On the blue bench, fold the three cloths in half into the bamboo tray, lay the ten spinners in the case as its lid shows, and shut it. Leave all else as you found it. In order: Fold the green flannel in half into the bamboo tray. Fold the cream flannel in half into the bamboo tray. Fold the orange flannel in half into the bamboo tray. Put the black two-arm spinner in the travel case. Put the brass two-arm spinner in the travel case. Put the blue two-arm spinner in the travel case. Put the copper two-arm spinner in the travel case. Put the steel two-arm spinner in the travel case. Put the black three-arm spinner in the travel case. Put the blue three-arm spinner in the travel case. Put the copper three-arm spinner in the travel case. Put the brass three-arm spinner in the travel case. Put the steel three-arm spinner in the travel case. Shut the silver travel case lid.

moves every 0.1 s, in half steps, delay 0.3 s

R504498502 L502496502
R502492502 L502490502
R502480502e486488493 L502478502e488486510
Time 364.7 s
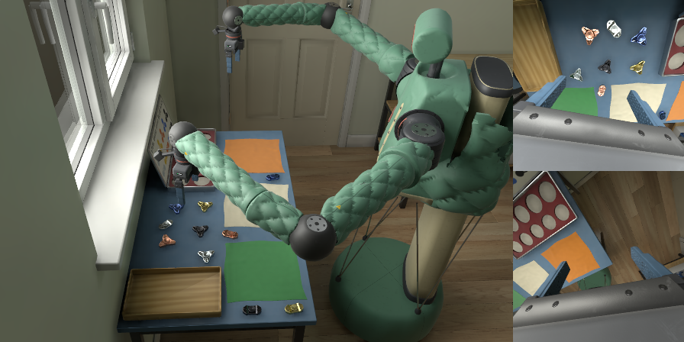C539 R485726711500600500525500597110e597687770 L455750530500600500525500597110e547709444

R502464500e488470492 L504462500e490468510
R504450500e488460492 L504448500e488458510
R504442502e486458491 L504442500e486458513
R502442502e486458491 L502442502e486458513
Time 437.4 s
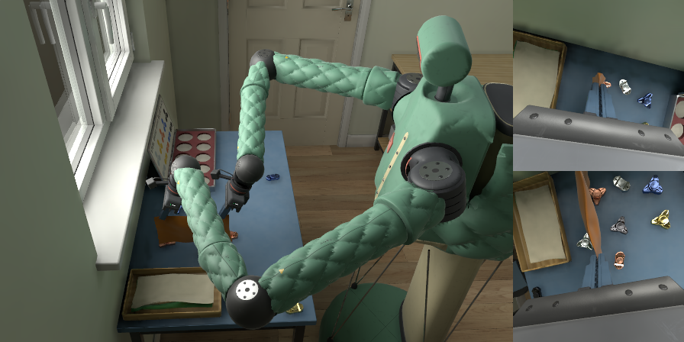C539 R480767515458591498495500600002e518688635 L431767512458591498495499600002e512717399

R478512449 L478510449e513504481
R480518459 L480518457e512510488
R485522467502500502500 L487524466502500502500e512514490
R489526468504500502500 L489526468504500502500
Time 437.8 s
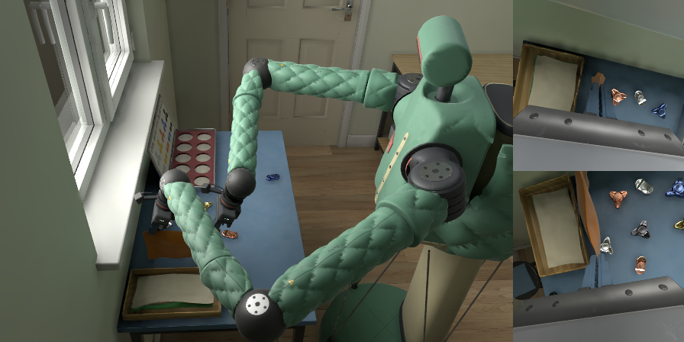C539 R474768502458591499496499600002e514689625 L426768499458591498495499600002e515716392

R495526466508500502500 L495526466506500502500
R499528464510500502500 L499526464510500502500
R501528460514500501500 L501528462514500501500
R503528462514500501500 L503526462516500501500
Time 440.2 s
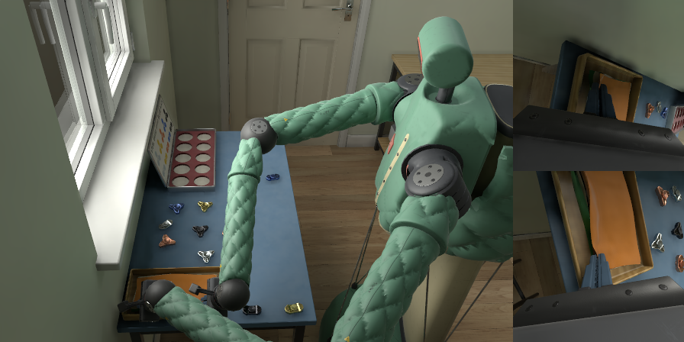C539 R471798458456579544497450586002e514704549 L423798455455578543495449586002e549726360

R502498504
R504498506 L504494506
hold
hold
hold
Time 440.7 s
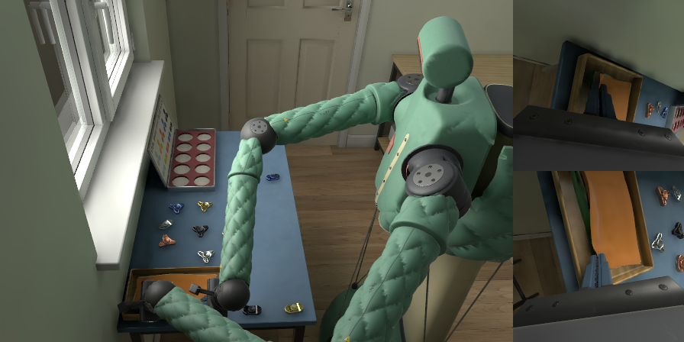C539 R471798458456579544497450586002e514704549 L423798455455578543495449586002e549726360

R504494498 L500496500
R506492496500498502500 L498494498
R506490496 L498492498500502500500
R506490496 L498492498
hold
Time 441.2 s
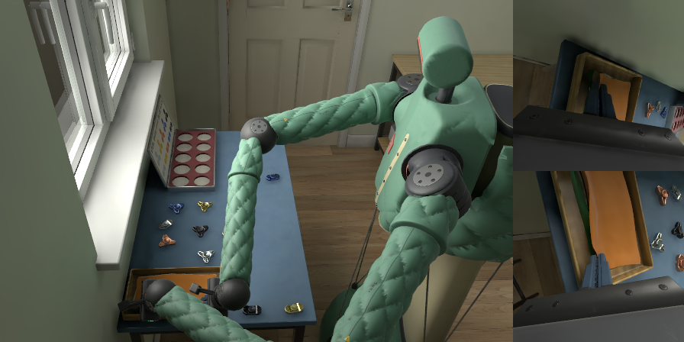C539 R471798458456579544496450586002e514704549 L423798455455578543495450586002e549725360

hold
hold
R502498502500500500513 L502496502498500500513
hold
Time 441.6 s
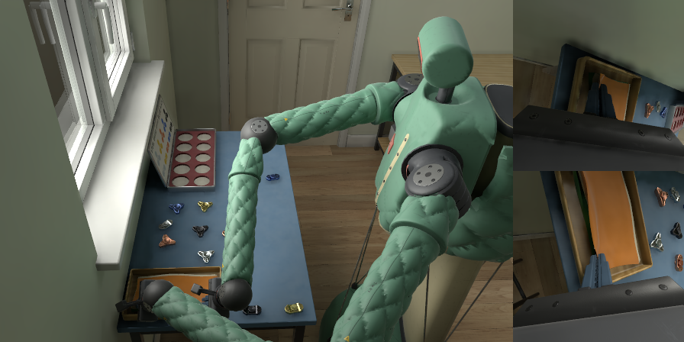C539 R472797457455578543496450586002e514703548 L422797454456578544496449586002e549725360

L502496504500500500500
hold
hold
hold
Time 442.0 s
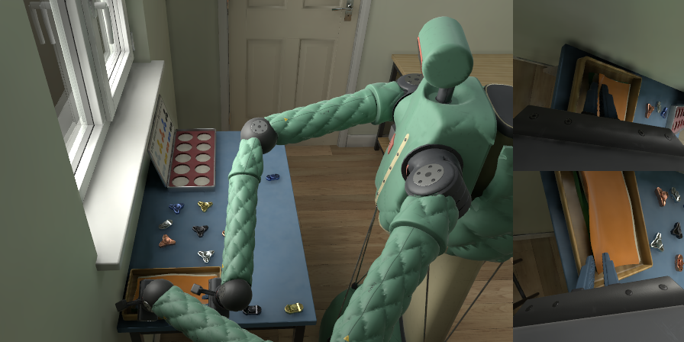C539 R472797457455578544496450586015e514703548 L422797454456579543496450587014e548725360

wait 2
R502492500 L502492498
R504486498 L504488496
R504480494 L504480492
R506476490498500500500 L504474490498500500500
R506472488494500500500 L503470486494500500500
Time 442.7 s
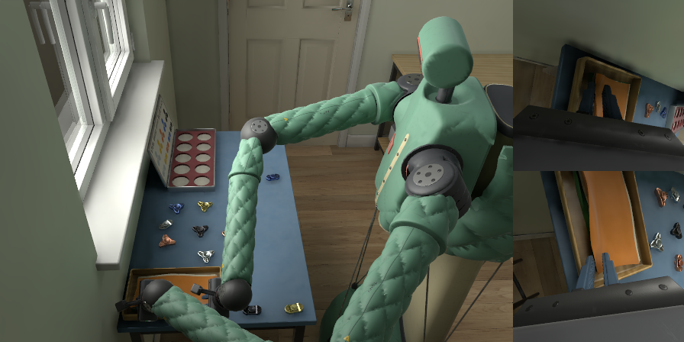C539 R472796456455578544496450586015e514703548 L422797454456578543496450586015e548725360

R508470488492500498500 L506470488492500500500
R508470492492500498500e500496498 L508470492492500500500
R508474498490500500504e498492504 L508472500490500500504
R510474506488500500500 L510474508488500498500
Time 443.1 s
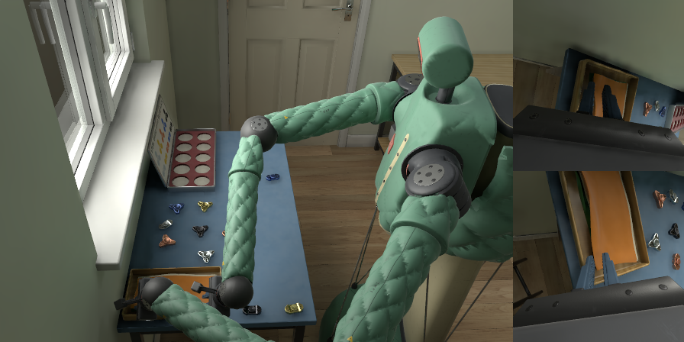C539 R473791453456580541496453588015e514701549 L423791451456580541496453588015e550722358

R511474514488500500507 L513474514486500499507
R511476520488500498500 L513476518486500499500
R513476518486500499503 L513474520488500500503
R513476518486500499500 L513476518488500500500
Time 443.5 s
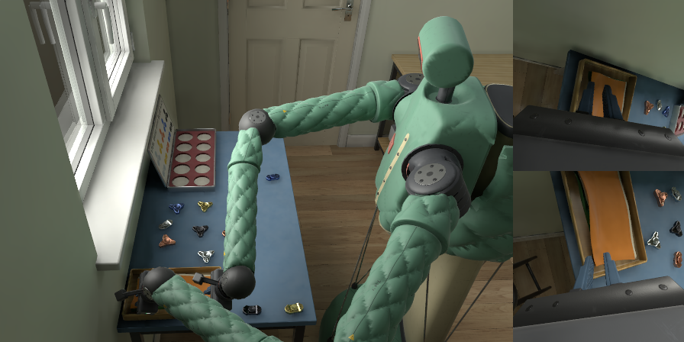C539 R474786454456583535496459591022e513698552 L424787451456583535496459591022e549720358

R513476518488500500503 L513474518486500499503
R513476518488500500500 L513474518486500499500e477492515
R513476518486500499503 L513476518486500499503
R513476518486500499500 L511474516486500499500
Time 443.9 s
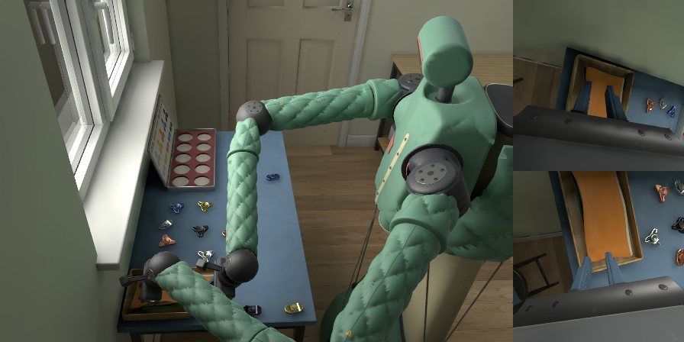C539 R476781458456586526496469595028e510696564 L427782455456586526496469595028e546718360

R511474518486500499503e495500536 L513474518486500499503
R511474516488500500500e497498530 L513474518488500500500e479498517
R511476516490500500500e499504528 L513478516488500500500
R510482512492500498500e499504520 L508478512490500500500
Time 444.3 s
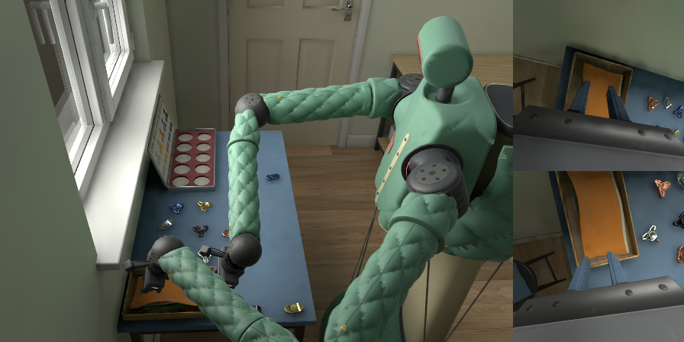C539 R479777461457589517495479598034e509695574 L429777459457589517496479598034e543716362

R508492510494500498500 L508490510
hold
L500492500498500500500
hold
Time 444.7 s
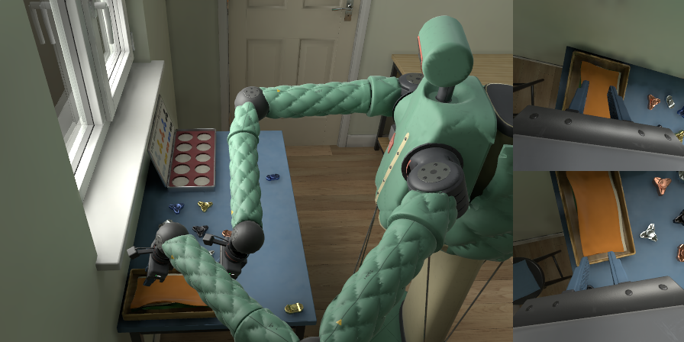C539 R480774464457590512495485599034e508693579 L431774461457590511496485599034e541714363

hold
R506498502498500498500 L506492498500500500504
R510502500498500496503 L508490494500500498512
R518508495498502494500 L513484483498500496500
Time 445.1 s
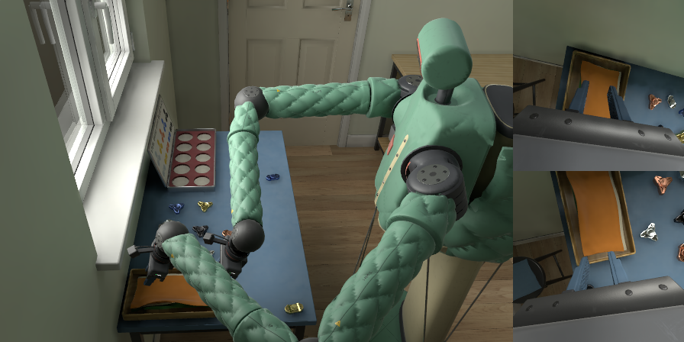C539 R480773464457590511495486599034e508694580 L431774461457590511496486599034e540715363

R528514493498502490504 L517480475496500496512
R534518493495500486500 L523474469496500494500
R536518491495500484500 L525472467496500494511
R538520491495502482500 L527470465496500492500
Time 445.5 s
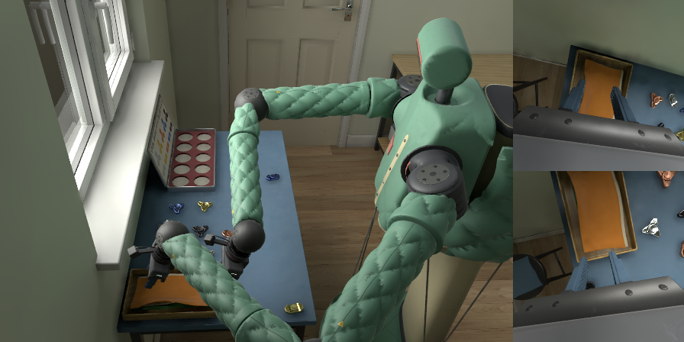C539 R483775463461591510495487599038e508695581 L432772458459591510496488599055e542714362

R540522489495502482503e504534490 L527472465496500492511
R540522491495502482500 L527472463494500492500
R540520491495502484500 L527472463494500492510
R538520491495500484500 L527472465496500494500
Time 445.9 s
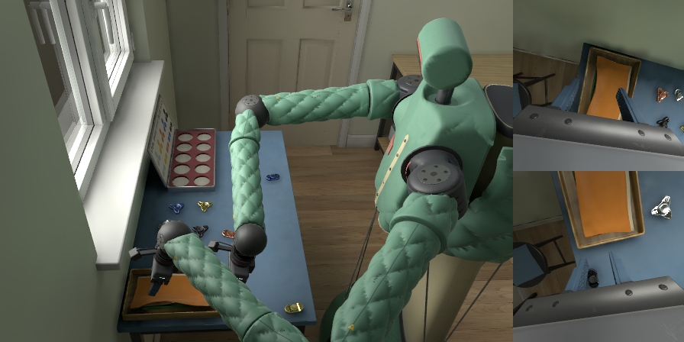C539 R491781460474596507495492600041e509703580 L438766450464593507495491599078e547710357

R538520491495500484503 L527472463496500494511
R538520491495502484500 L527472465494502492500
R538518491495502482500 L525472465494500492508
R534518491495502484500 L523474469496500494500
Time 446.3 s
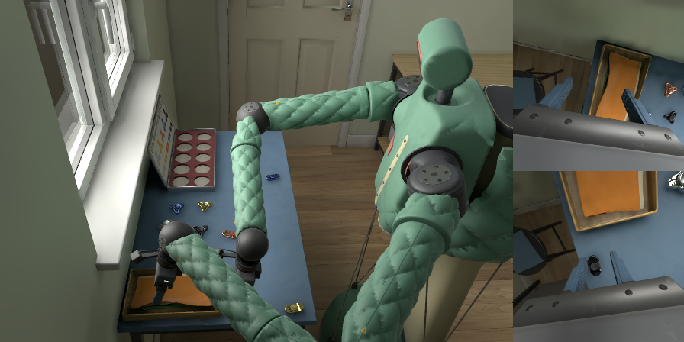C539 R498785458484599504494495600044e510708580 L443761442468595504495494600097e551707354

R528514493496500488500 L521478473496500494503e508486494
R522510495496500492500 L515482479
R516504497498500494500 L510486490498500498500
L506492496
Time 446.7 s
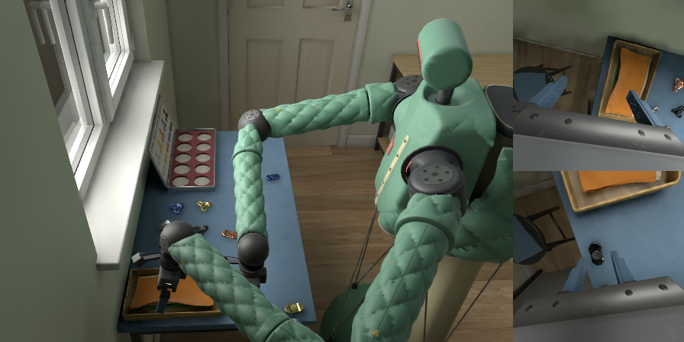C539 R505790455496600501496499600044e511716580 L447756435472596500495498600110e556704350

hold
hold
hold
R502504500
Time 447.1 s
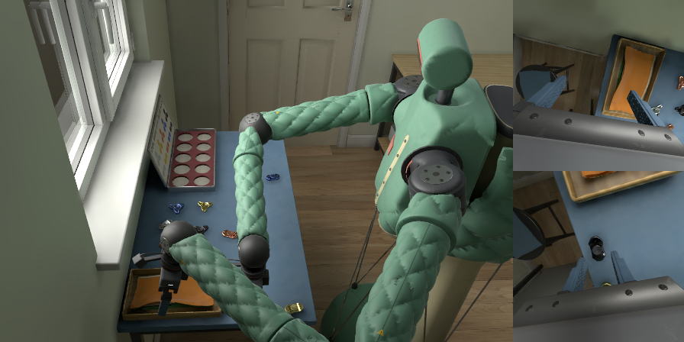C539 R508791455500600500495500600044e512719580 L449755432474597499495500600110e557702349

R502514500500502500500
R504528500e505518486
R502538500500502500500e505518486
R502540500e507526486
R502536500e508528488
